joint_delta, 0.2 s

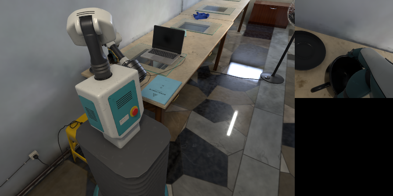R joints 47 38 79 23 -85 15, 587 -535 905, 0 0 -100, 90 -43 0, 96, tips 14 -8 124, 21 107 122, 4 105 125, -13 104 122, -28 102 104. Torso joints 251. Base. Camera -443 337 1579, 47 -60 -65, -80 -60 -2

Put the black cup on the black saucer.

R550409475406482497488t499533503i499484503m501485501r500493502l500500500 B500500500
